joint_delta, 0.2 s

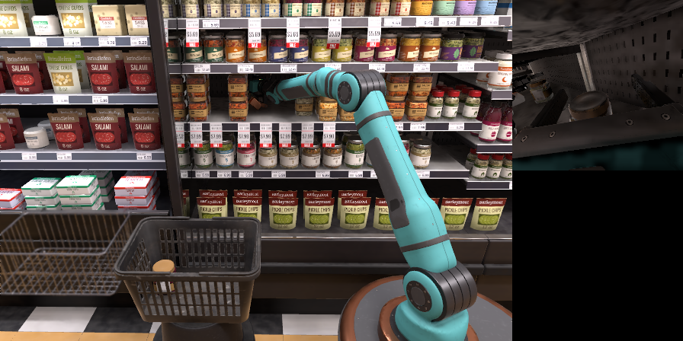R joints 64 37 69 -38 -30 -145, 617 -1005 999, 68 -72 12, -73 -68 2, 108. Camera 523 729 1328, 2 -90 -43, -100 -2 -1

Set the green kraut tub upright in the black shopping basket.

R500513472375505613500
